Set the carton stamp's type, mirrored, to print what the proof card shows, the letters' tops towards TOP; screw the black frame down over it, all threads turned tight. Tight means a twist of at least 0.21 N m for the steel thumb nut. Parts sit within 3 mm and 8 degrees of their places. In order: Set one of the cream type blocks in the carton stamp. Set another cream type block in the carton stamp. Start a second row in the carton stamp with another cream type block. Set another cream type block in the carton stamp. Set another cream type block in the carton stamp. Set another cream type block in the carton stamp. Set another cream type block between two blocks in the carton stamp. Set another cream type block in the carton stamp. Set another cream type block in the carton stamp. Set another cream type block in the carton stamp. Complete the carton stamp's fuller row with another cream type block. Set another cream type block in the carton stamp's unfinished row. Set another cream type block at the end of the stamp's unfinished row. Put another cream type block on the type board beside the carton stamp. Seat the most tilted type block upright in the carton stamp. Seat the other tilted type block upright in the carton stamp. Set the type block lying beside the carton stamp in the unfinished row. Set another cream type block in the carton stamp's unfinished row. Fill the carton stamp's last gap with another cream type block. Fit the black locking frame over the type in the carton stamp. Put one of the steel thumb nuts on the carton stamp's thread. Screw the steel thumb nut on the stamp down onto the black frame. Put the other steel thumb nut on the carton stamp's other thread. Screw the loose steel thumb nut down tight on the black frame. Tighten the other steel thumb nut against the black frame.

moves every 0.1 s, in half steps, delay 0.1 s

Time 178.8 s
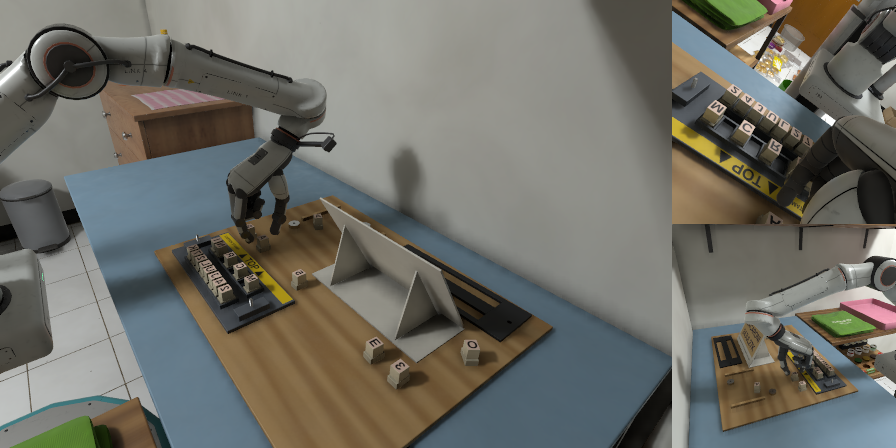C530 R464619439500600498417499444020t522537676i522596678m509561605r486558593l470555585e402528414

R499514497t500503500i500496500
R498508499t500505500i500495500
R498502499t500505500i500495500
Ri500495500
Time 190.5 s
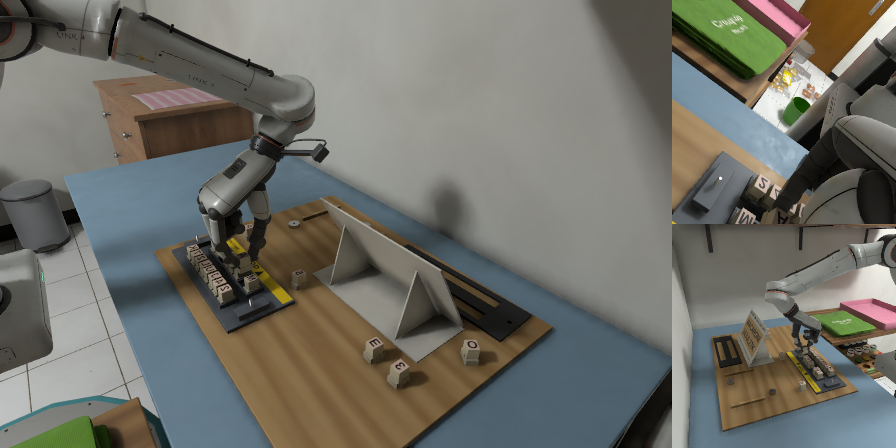C530 R461611404500600499419499441006t522546676i523583678m509563589r486560580l469560572e393512397

R500534500
R498526499
R496520499
R499516497
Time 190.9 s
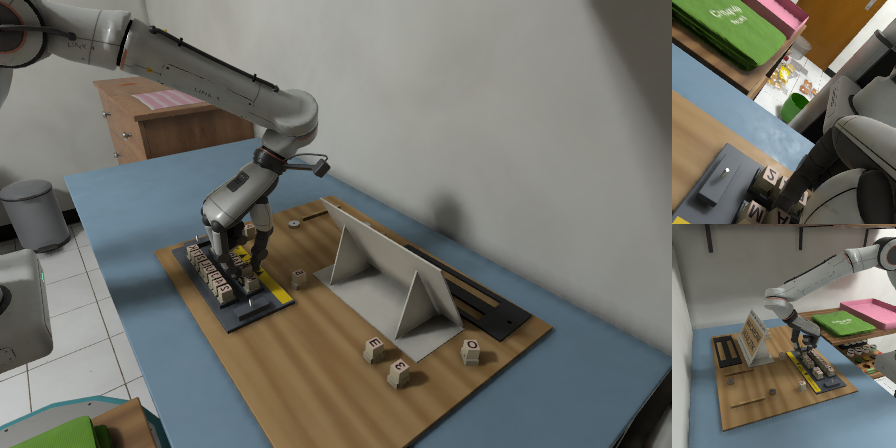C530 R461618404500600498418499443006t522546676i523583678m509563589r486560580l469560572e396514398

R498512499
R498508499
R498504499
hold
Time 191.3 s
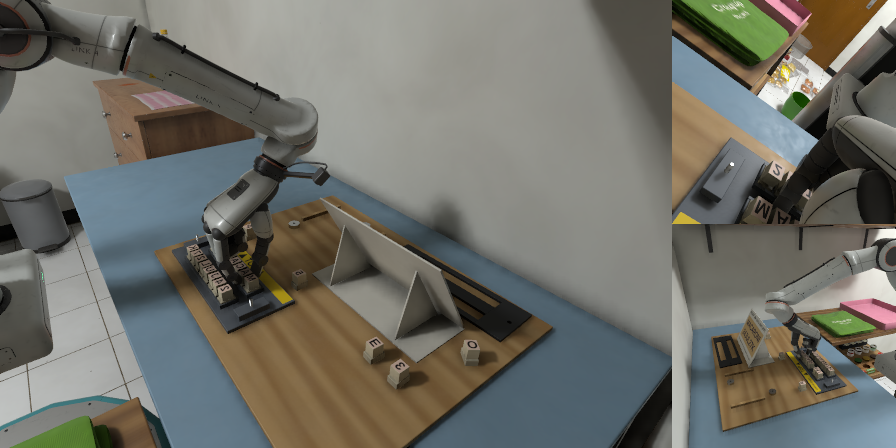C530 R461621404500600498418499443006t522546676i523583678m509563589r486560580l469560572e396515398

hold
Rt501506498i500495498
Rt500499500i500499500
Ri500501500
Rt500498500i500502500
Rt500498500i500502500
Rt500497500i500503500
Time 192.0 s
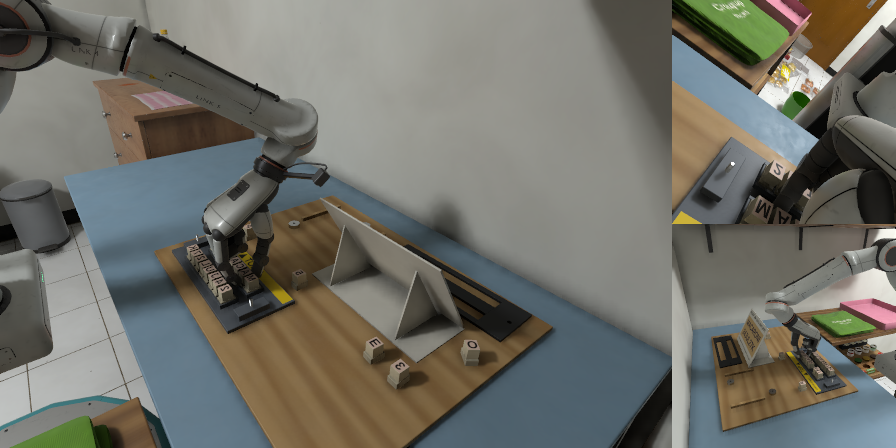C530 R461621404500600498418499443010t522544676i523586678m509563589r486560580l469560572e396515398

Rt500497500i499503500
Rt500499500i499504500m500499507r500500504l501497504
Ri499504500m500500506r500499505l500498504
Ri499504500m500500505r500499505l500499503
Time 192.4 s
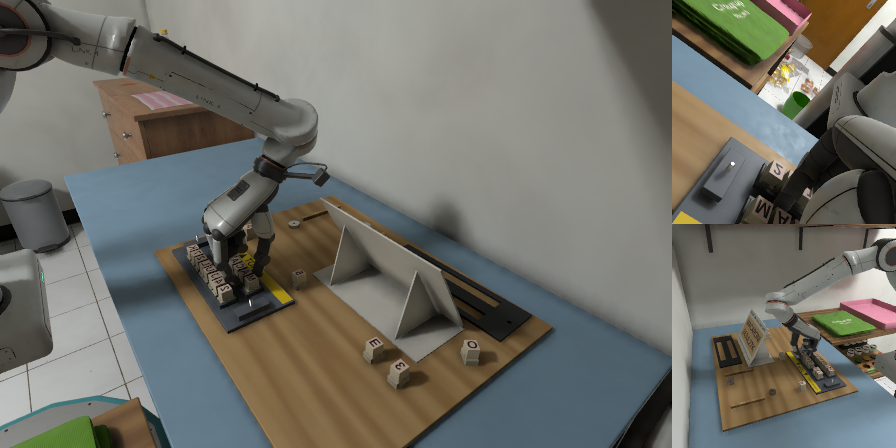C530 R461621404500600498418499443013t521542676i522589678m509562594r486560583l469557575e396515398

R498490499m500500503l500500502
R498476499i499503500m500500503r500499503l501500502
R498472499i500501500m499500503l501498503
Ri500499500m499500503r500498504l501498504
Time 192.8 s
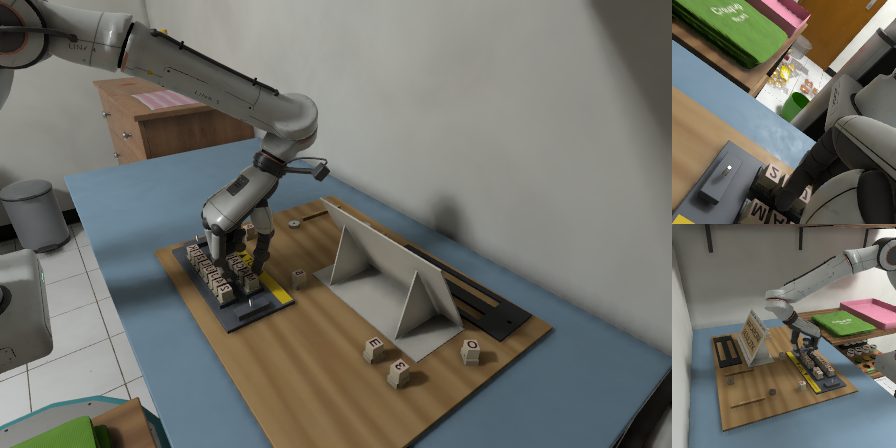C530 R461617404500600499418499443014t521542676i521592678m509563597r486558587l469557578e395513397

R499496497m500500503r500498504l501498504
Rm500500503r500500503l500500502
Rm500500503r500500503l501500503
R498490499t500494500i500506500m500500503r500500503
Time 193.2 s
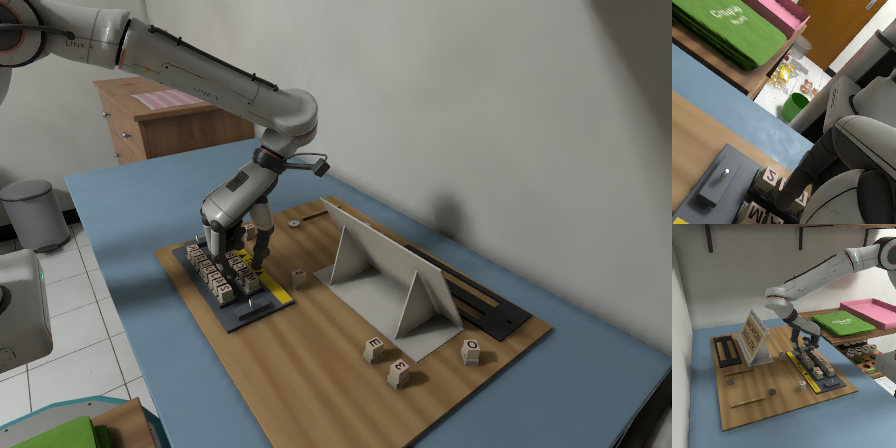C530 R461616404500600499418499443014t522542676i522592678m509562601r486557591l470555582e395513397

R498474499t500492500i500508500m500500503
R498462499m500500503l500500501
R498462499t500496500
R500472500m500500502
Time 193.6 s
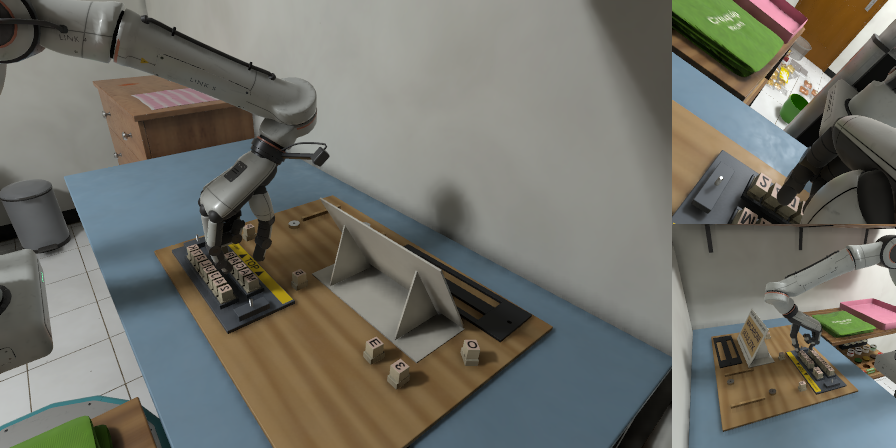C530 R461610404501600499418500443025t521534676i522599678m509562605r486557593l470555584e393512397

hold
R498498499
hold
hold
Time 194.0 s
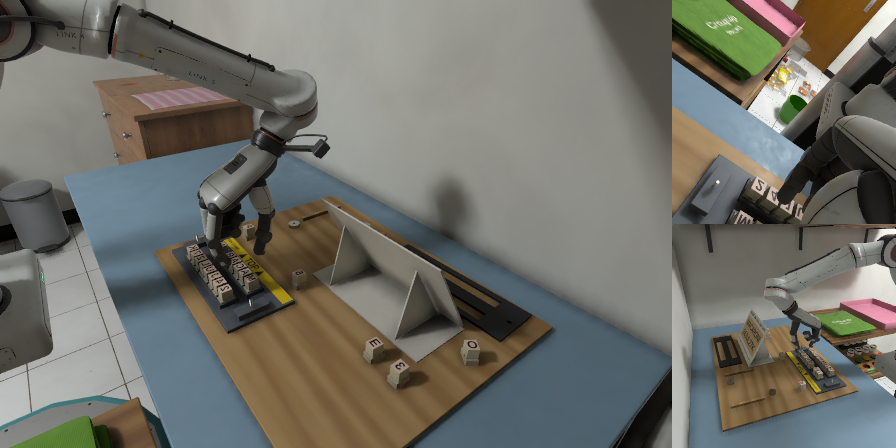C530 R461608404500600498418499443026t521534676i522600678m509562606r486557594l470555584e393512397

B504501500
B516501500
B528501500
B531501500
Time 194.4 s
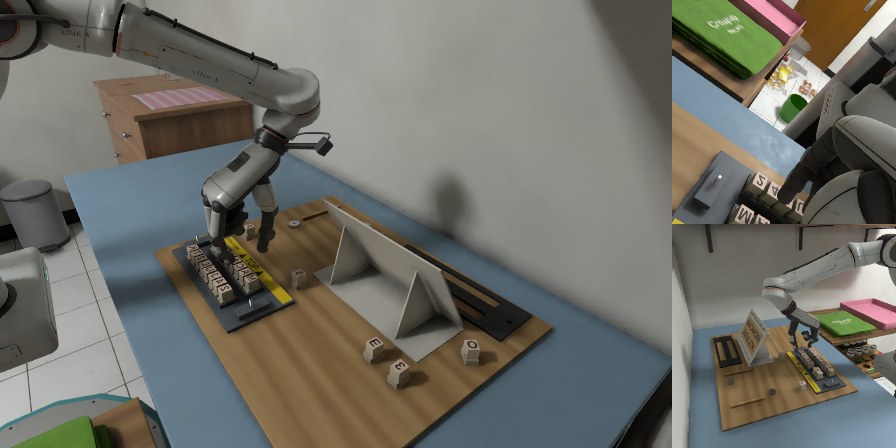C530 R466608408501600499418500443026t521534676i522600678m509562606r486557594l470555584e398511401

B522501500
hold
hold
hold
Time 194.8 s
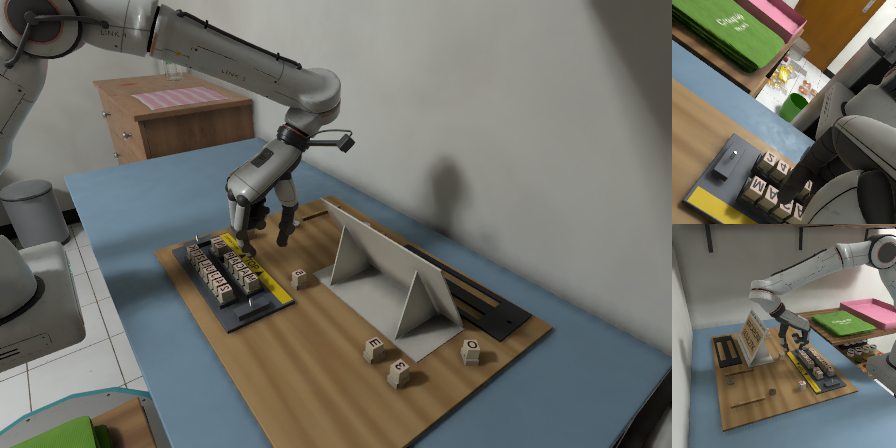C530 R470608411500600498418499443026t521533676i522600678m509562606r486557594l470555584e402511404

hold
hold
hold
hold
